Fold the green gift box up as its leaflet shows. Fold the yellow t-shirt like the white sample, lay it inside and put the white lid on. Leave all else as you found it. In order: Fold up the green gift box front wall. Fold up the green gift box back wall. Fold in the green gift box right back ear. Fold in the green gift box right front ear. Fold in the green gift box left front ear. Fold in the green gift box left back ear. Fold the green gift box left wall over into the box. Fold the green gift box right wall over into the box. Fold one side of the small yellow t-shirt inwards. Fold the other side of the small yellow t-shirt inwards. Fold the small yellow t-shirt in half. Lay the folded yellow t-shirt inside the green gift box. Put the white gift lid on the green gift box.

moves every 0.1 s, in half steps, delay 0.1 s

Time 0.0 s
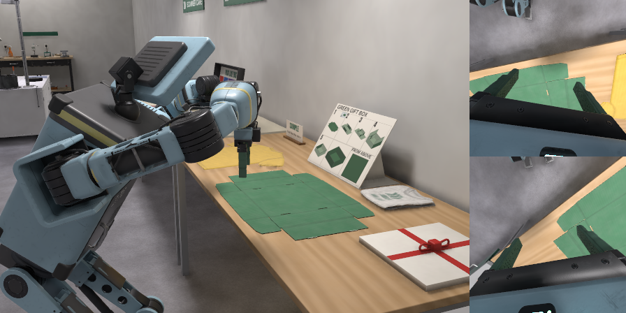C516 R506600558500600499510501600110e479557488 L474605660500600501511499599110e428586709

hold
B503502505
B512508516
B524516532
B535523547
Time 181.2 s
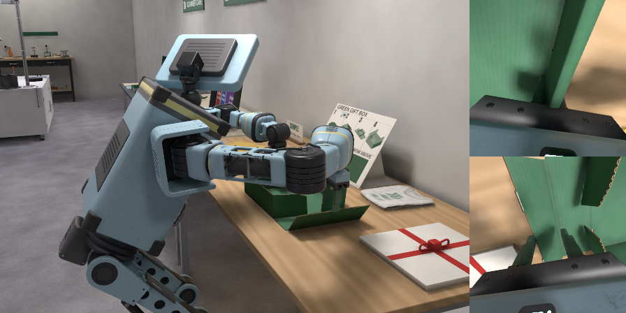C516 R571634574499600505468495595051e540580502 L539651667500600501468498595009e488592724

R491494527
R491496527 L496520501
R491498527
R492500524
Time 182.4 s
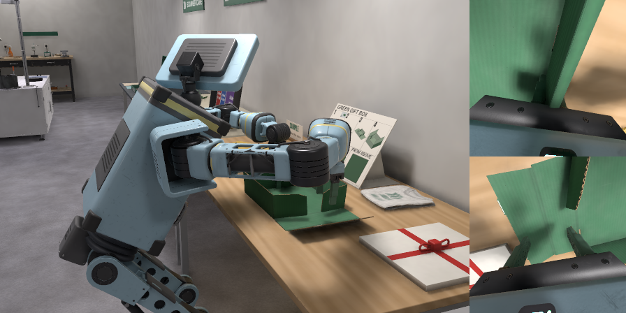C516 R569630580498600506468494595080e542579505 L539651667500600501468498595009e488592724

R524492438
R527500430497500499500
R527502428e475498460
R525502429497500499500
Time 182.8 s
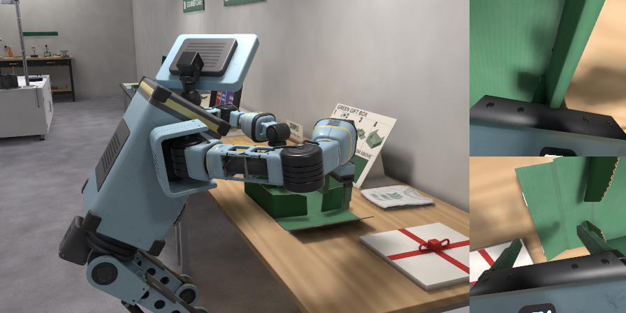C516 R574628566498600505468495595110e538579498 L539651667500600501468499595009e488592724

R525504429
R526506433497500499500
R524510438
R519526453
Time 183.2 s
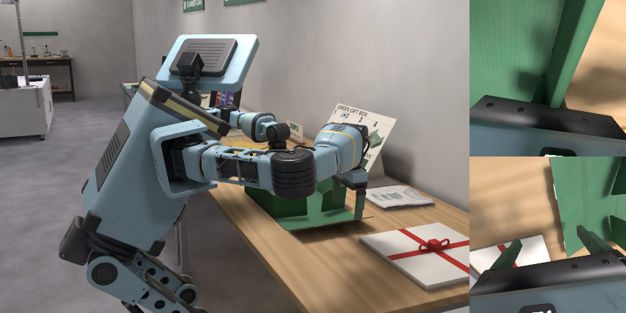C516 R579629551499600504468496595110e532580490 L539651667500600501468499595009e488592724

R513544467498502501500
R507554485
R502558495
R503548501e500506500
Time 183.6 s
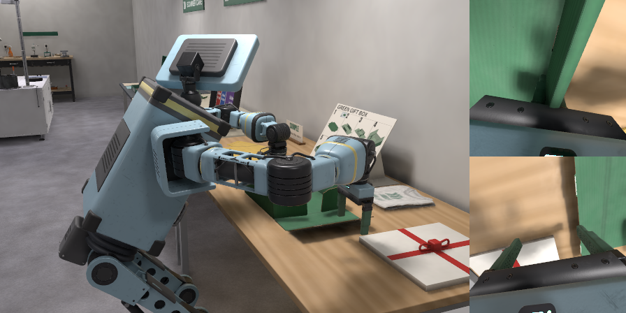C516 R581638545499600503469497595110e529583487 L539651667500600501468499595009e488592724

R503534501
R501518502
hold
hold
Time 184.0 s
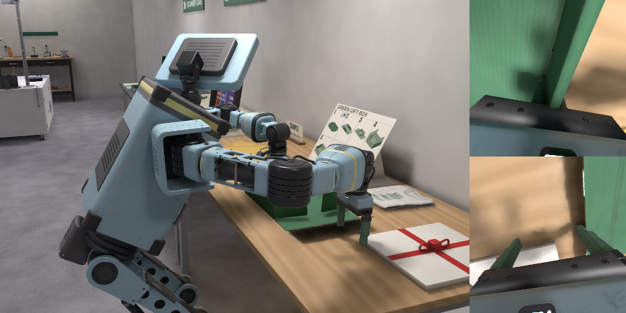C516 R581645545499600503468497595110e529584487 L539651667500600501468499595009e488591724

R502500499
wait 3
R504502500
hold
hold
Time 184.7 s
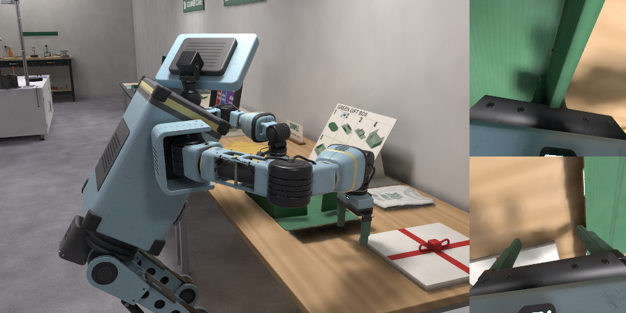C516 R581645545499600503469497595110e530584487 L539651667500600501468499595009e488591724

hold
R501510497
R501516497
R502518499
R501516502
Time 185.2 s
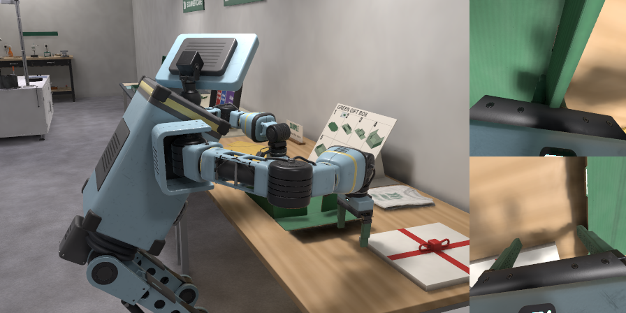C516 R581646545499600503469497595110e529585487 L539651667500600501468499595009e488591724

R500510504
R498502507
R499494509
R500488511
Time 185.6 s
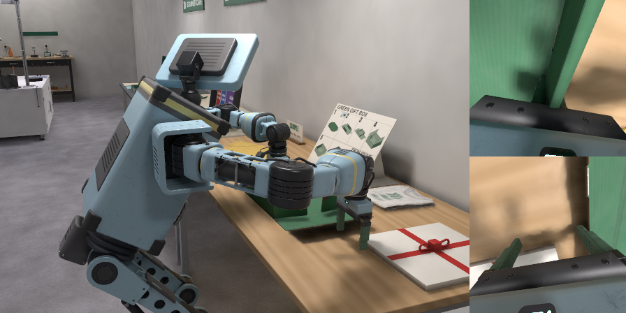C516 R581648546499600503468497595110e530585488 L539651667500600501468499595009e488591724

R498482511
R497480514
R494472519
R493464526
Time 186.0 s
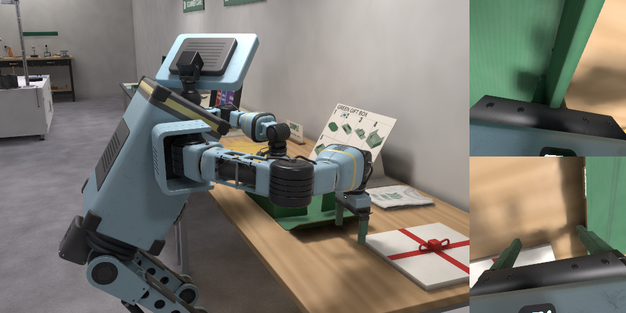C516 R580644548499600503469497595110e531584489 L539651667500600501468499595009e488591724

R491460533
R488462536
R486462543
R485464546500500500500e520478525
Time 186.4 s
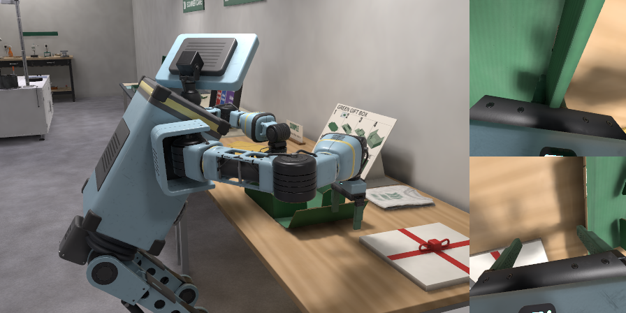C516 R577635556499600503469497595110e534581492 L539651667500600501468499595009e488591724

R486466548
R485466546
R486468548
R484472549
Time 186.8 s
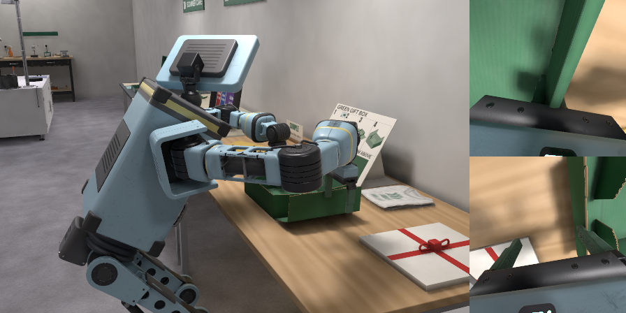C516 R574627566499600503468497595110e538577498 L539651667500600501468499595009e488592724

R483474553
R482478556
R483484558
R483490553
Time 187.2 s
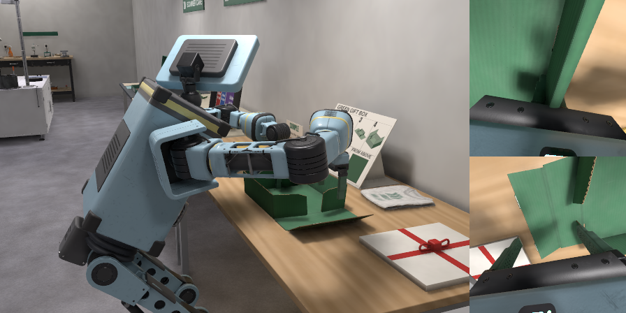C516 R570622576499600503468497595110e541575504 L539651667500600501468498595009e488592724

R490498531e511492524
R497502510e503492508 Le509496490
hold
L496520501
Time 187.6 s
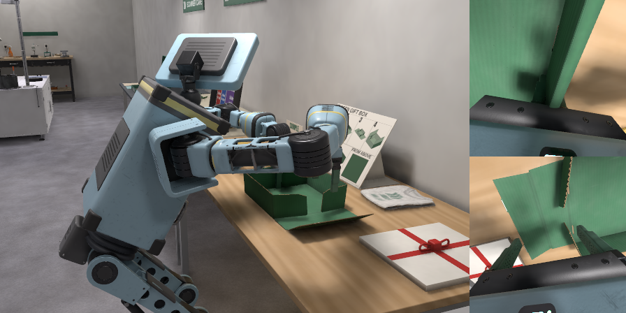C516 R568621584499600503469497595110e544573510 L539651667500600501468499595009e488591724

hold
L496518501
R505504492
R512508474
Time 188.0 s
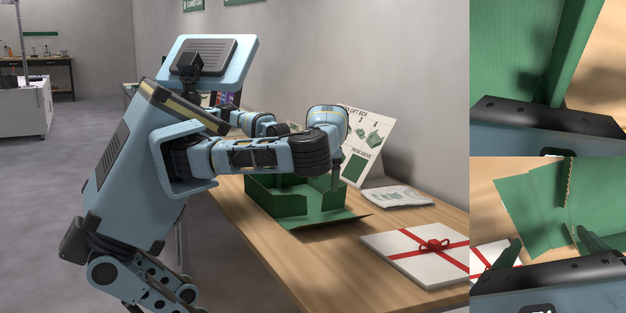C516 R568621583499600503468497595110e544573509 L539651667500600501468499595009e488591724

R519512454
R523516436
R527518428
R528518426
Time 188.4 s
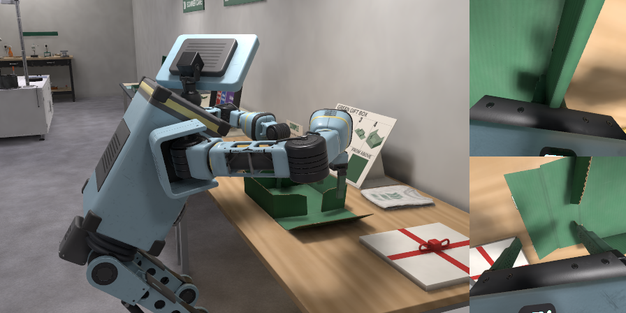C516 R571623574499600503468497595110e540576503 L539651667500600501468499595009e488591724

R528518426e473510455
R526518426e469506458
R525524429e472508464
R524534433
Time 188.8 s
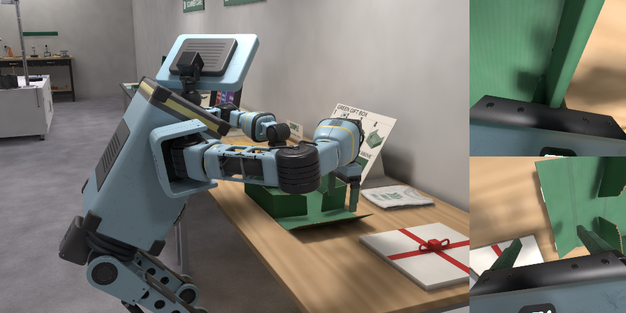C516 R577627558499600503468497595110e534578493 L539651667500600501468499595009e488591724

R522544443
R516556458
R510564475
R505566490
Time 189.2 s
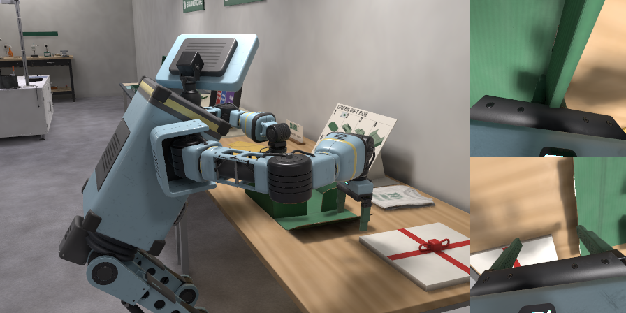C516 R581636545499600503468496595110e529582487 L539651667500600501468499595009e488591724

R502558499
R501544502
R501528502
R503512501
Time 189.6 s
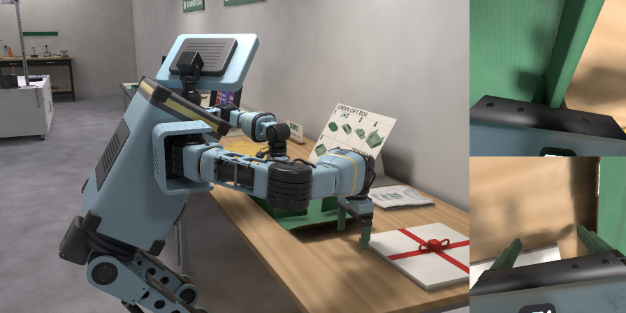C516 R581649544499600503468497595110e529586487 L539651667500600501468499595009e488591724

hold
hold
hold
R498500505
R497500510
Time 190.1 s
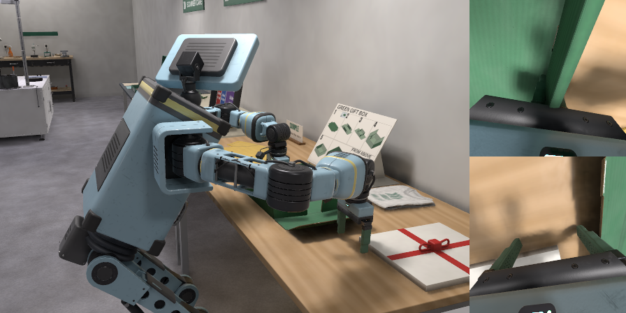C516 R581650544499600503468497595110e529586487 L539651667500600501468499595009e488591724

R498496511
R498490511
R498486511
R498486511
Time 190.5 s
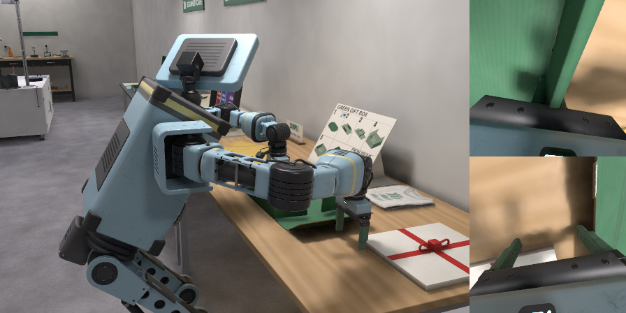C516 R580648547499600503468497595110e530586488 L539651667500600501468499595009e488591724

R495482517e507486508
R493480522
R493482526
R493486526
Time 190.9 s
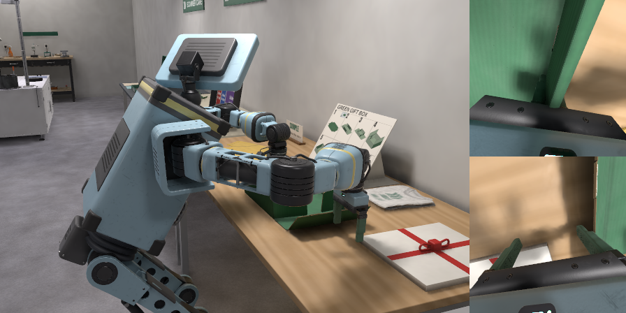C516 R579644550499600503468497595110e531584489 L539651667500600501468499595009e488591724

R491490529
R490494531
R490498531
R490500531
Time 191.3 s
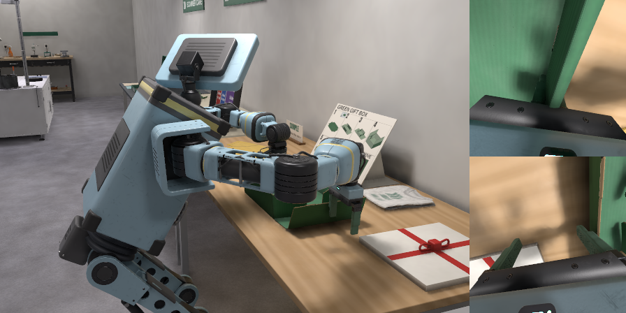C516 R577642557499600503468497595110e533583492 L539651667500600501468499595009e488591724

R491500529
R493500526
hold
R500502504
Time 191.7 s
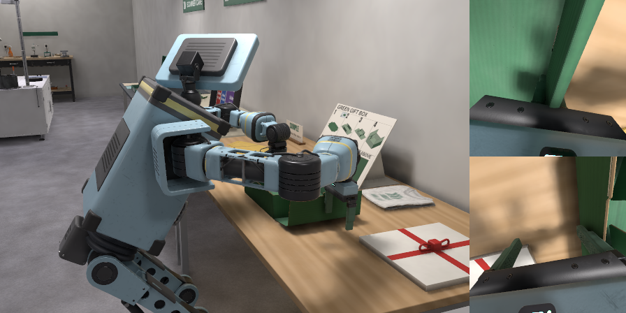C516 R575641562499600503468497595110e536583495 L539651667500600501468499595009e488591724

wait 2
R501504502
R501508502
R501512502
R501514504
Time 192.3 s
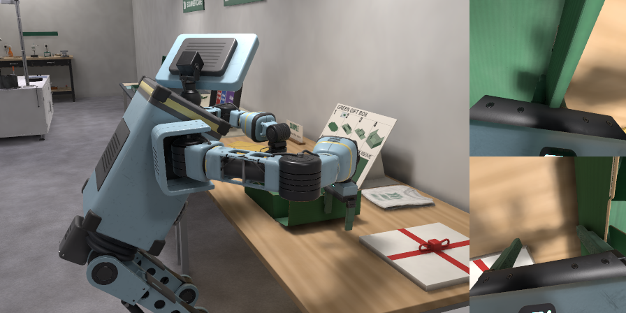C516 R575642563499600503468496595110e536583495 L539651667500600501468499595009e488591724

R500514504
R500512504
R500512504
R501514504
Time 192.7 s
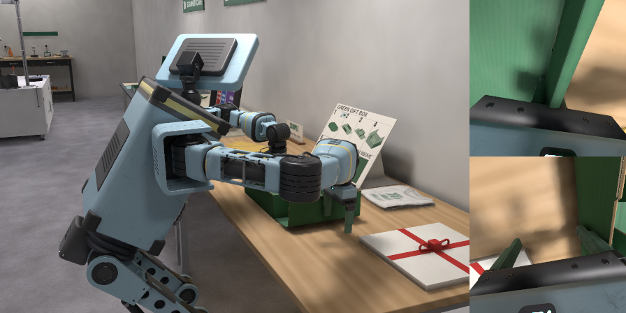C516 R575644563499600503468496595109e536584495 L539651667500600501468499595009e488591724

R500514504
R500512504
R500502504
R501494504
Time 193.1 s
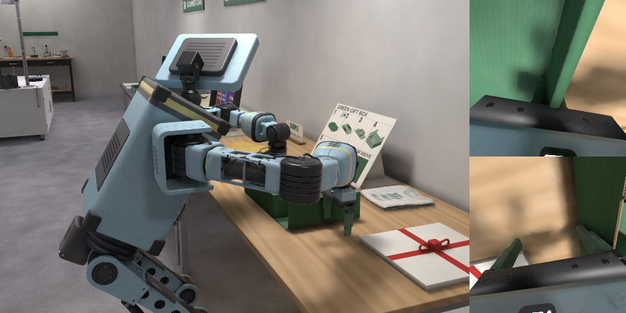C516 R574646564499600503469496595109e536585496 L539651667500600501468499595009e488591724

R501490504
R501490504
R500490504
R500490506e504490505
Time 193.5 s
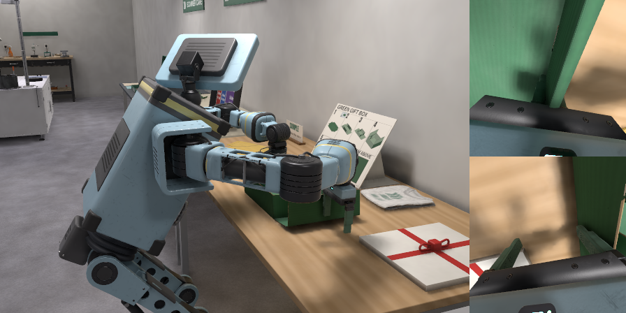C516 R574644564499600503468497595110e537585496 L539651667500600501468499595009e488591724

R500490506e504490505
R500488506e501490502
R500488504e501494502
R501490504
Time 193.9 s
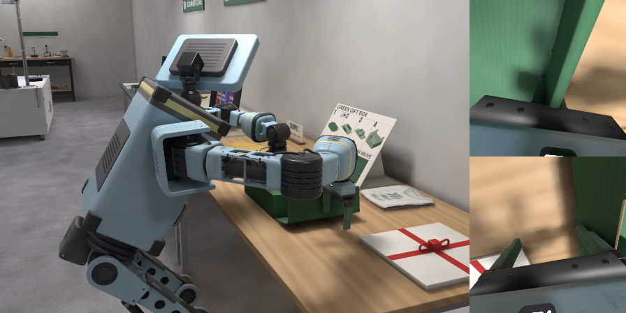C516 R574642565499600503468497595110e537583496 L539651667500600501468499595009e488591724

R500492504
R500488506
R500488506
R501488508
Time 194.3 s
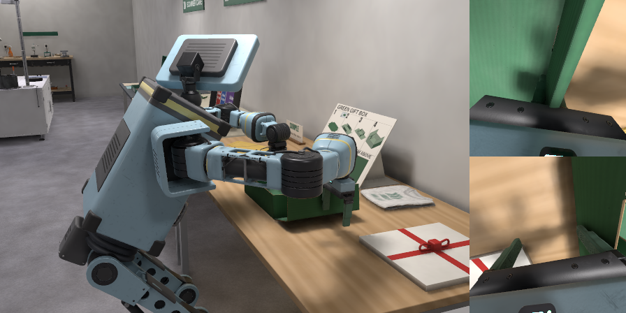C516 R574640566499600503468497595110e537582497 L539651667500600501468499595009e488591724

R499488509
R499488509
R500486511
R498486511
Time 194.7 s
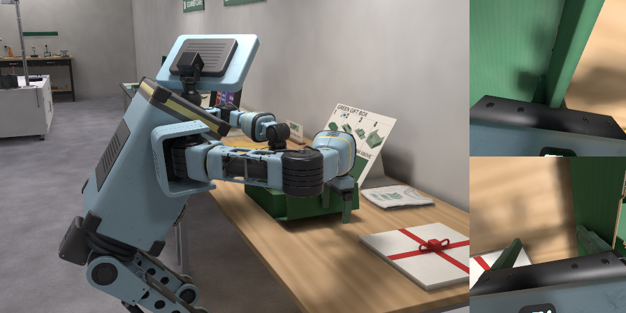C516 R573638566499600502468498595109e538581498 L539651667500600501468499595009e488591724

R498486511
R499486513
R499484513
R499486513
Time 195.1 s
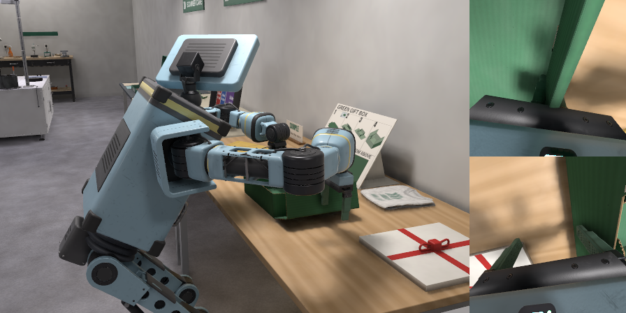C516 R573636567500600501468499595109e538581498 L539651667500600501468499595009e487591724

R499488513
R498488511
R498488511
R498490511
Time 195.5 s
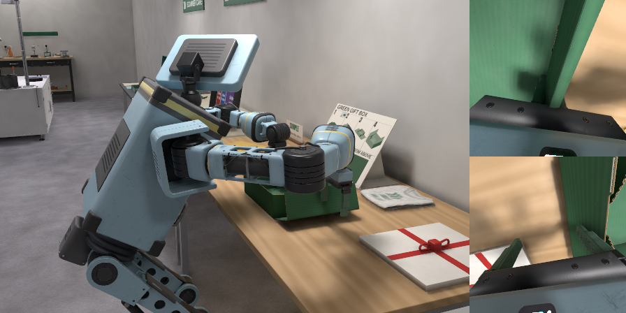C516 R573634569499600502468498595109e539580499 L539651667500600501468498595009e488591724

R498490511
R498488511
R498488511
R498488511
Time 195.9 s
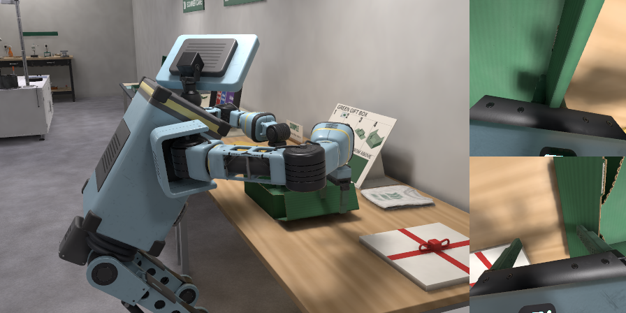C516 R572632571499600502468498595109e539579500 L539651667500600501468499595009e488591724

R498490511
R498490511
R498492511
R498492511
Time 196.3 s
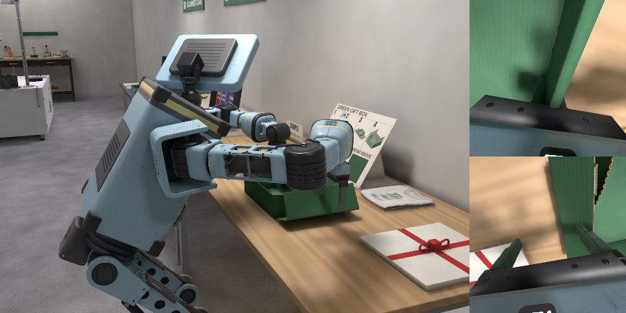C516 R571630573499600502468497595109e540579502 L539651667500600501468499595009e488591724

R500492511
R500492511
R500492511
R497492510
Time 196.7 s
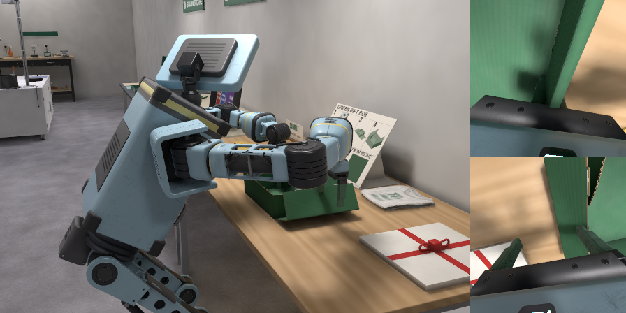C516 R571628574499600503468497595109e541578503 L539651667500600501468499595009e488591724

R497492510
R499494509
R500496506
hold
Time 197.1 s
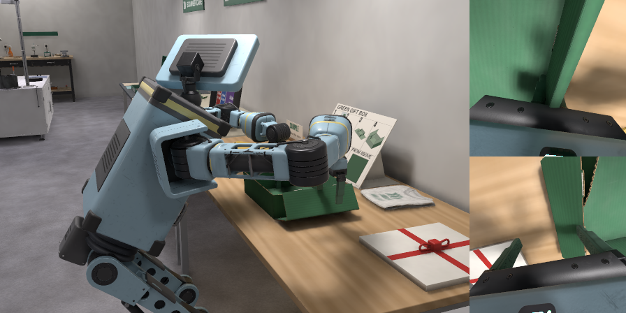C516 R570627576499600503468497595110e541577504 L539651667500600501468499595009e488591724

hold
hold
hold
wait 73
R489494498496500500500e500490500
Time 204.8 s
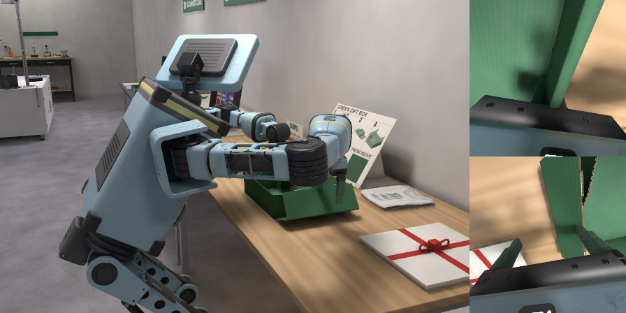C516 R570627576499600503468497595110e541577504 L539651667500600501468499595009e488591724

R477488496493500498500e497484497 Le509500490
R469494492
R465508487 L496520501
R465510487
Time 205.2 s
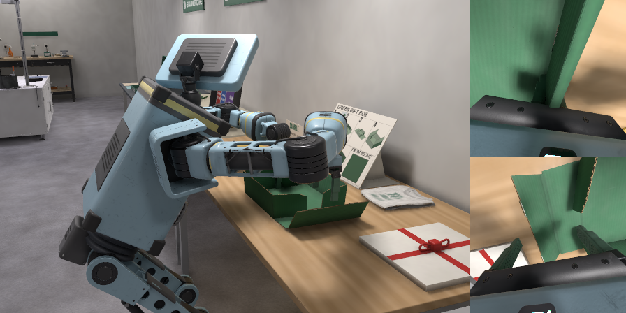C516 R566625575500600500468500595110e541575503 L539651667500600501468499595009e488591724

R469512490 L496518501
R481508494
hold
hold
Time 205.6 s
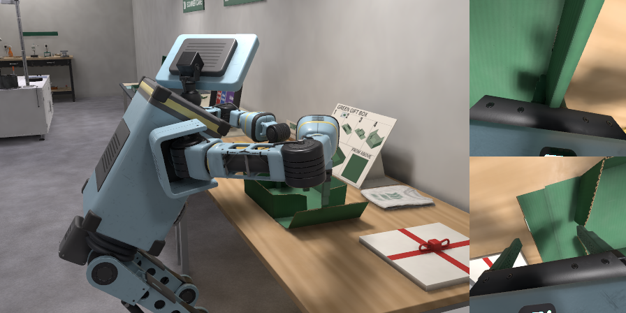C516 R559627573500600500468500595110e538577499 L539651667500600501468499595009e488591724

hold
R501532504
R500562506
R498574507
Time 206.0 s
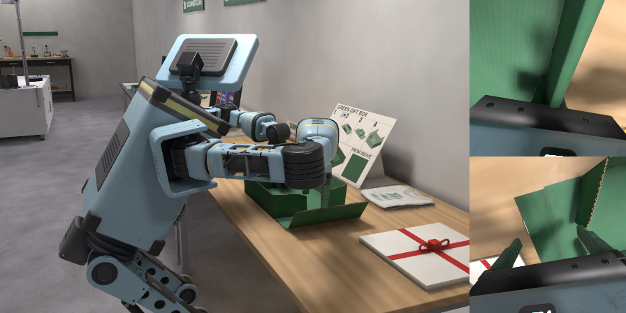C516 R559634574500600500468500595110e539580500 L539651667500600501468499595009e488591724

R500572506e504522505
R500572504e505520507 Le509512490
R500566506
R498542511
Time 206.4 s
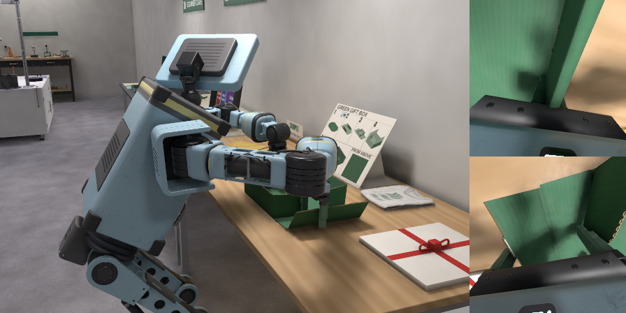C516 R558648575500600500468500595110e540583501 L539651667500600501468499595009e488591724

R496514518
R493498522
R493492522
R493492522
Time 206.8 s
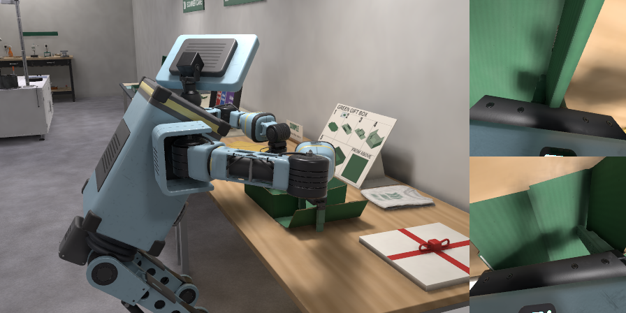C516 R557650579500600500468500595110e542586504 L539651667500600501468499595009e488592724

R495494521500500500490
R495496517
R498496511500500500484
R497498510
